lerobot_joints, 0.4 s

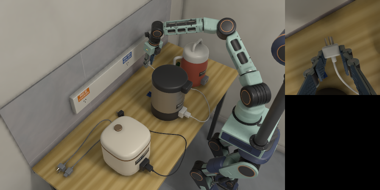R joints 38 58 69 77 -63 71 45, 672 -33 154, 21 -6 -98, -22 -98 1, 32. Torso joints 317. Base. Camera -53 1076 1273, 39 -56 -73, -82 -57 1
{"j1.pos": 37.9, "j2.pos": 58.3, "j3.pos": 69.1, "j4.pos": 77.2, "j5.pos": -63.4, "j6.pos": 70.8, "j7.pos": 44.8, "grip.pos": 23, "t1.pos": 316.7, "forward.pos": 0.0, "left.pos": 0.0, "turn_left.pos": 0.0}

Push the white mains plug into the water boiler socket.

{"j1.pos": 31.3, "j2.pos": 58.7, "j3.pos": 71.1, "j4.pos": 74.1, "j5.pos": -63.2, "j6.pos": 72.4, "j7.pos": 39.5, "grip.pos": 0, "t1.pos": 316.1, "forward.pos": 0.1, "left.pos": 0.1, "turn_left.pos": 0.0}
